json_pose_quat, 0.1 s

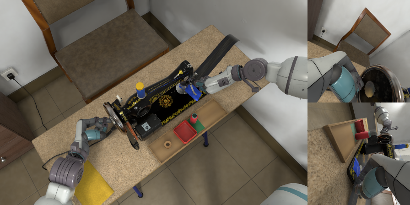R 665 -406 789, 70 1 -71, 2 100 3, 0, tips 21 46 153, 24 70 155, 9 55 92. L 719 29 873, -2 -93 -38, -95 -10 30, 0, tips 30 -54 100, 28 -49 148, 8 -54 93. Base. Camera 324 61 1800, 35 -21 -91, -59 -81 -3
{"right": {"position": [0.665, -0.406, 0.789], "rotation": [0.380, 0.015, 0.925, 0.011], "gripper": 0.000, "thumb": [0.021, 0.046, 0.153], "index": [0.024, 0.070, 0.155], "middle": [0.009, 0.055, 0.092]}, "left": {"position": [0.719, 0.029, 0.873], "rotation": [0.458, 0.670, -0.490, 0.319], "gripper": 0.000, "thumb": [0.030, -0.054, 0.100], "index": [0.028, -0.049, 0.148], "middle": [0.008, -0.054, 0.093]}, "base": [0.000, 0.000, 0.000]}

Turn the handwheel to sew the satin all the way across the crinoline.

{"right": {"position": [0.664, -0.408, 0.787], "rotation": [0.379, 0.015, 0.925, 0.010], "index": [0.024, 0.069, 0.155], "middle": [0.009, 0.055, 0.093]}, "left": {"position": [0.667, 0.021, 0.874], "rotation": [0.455, 0.671, -0.491, 0.319], "thumb": [0.030, -0.055, 0.099], "index": [0.027, -0.053, 0.151]}}
